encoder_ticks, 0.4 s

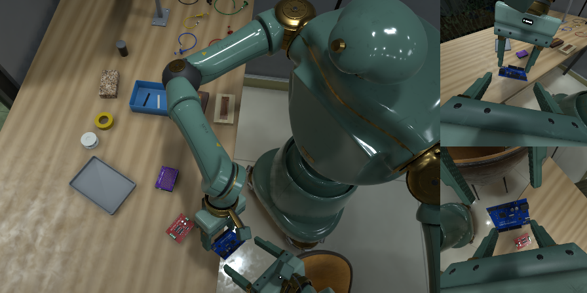R joints 99 9 -79 92 -135 101 131, 525 74 170, 21 27 -94, 96 15 26, 68. L joints 55 58 -36 119 118 -65 151, 504 148 198, 27 -82 -51, -95 -15 -26, 88. Torso joints 217. Camera 606 191 984, -23 -34 -91, -84 54 1
3174,2145,1153,3099,506,3192,3538,68,2672,2713,1639,3408,3390,1309,3765,88,217

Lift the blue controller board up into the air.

3174,2145,1153,3099,506,3192,3538,58,2640,2642,1623,3369,3345,1352,3712,88,217
